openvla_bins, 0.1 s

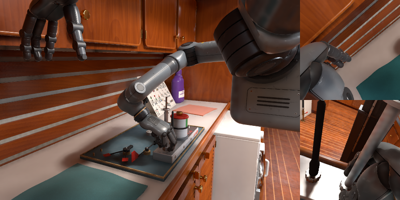R 59 171 809, 21 89 41, 82 6 -56, 26, tips 16 25 123, 25 68 124, 6 68 124, -13 40 59. L -182 -93 435, 0 98 20, 87 10 -49, 96, tips 17 13 122, 29 -106 123, 6 -107 125, -18 -107 121. Base. Camera 390, -1 -98 -20

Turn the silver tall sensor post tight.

128 128 128 128 84 119 70 128 128 128 128 128 128 128 128 128 128 128 130 128 128 128 128 128 128 255 128 128 128 128 128 128 128 128 128 128 128 128 128 128 128
